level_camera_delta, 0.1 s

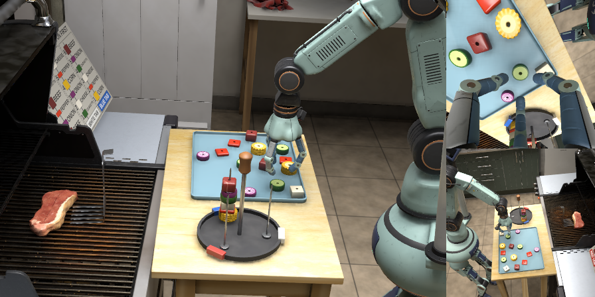R 192 812 1438, 0 100 0, 40 0 -91, 48, tips 0 -32 146, 28 16 146, -28 16 146. Base. Camera 1832, 3 47 88, 100 -6 0

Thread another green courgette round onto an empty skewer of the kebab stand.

R499506501500500500500t500500500i500500500m500500500
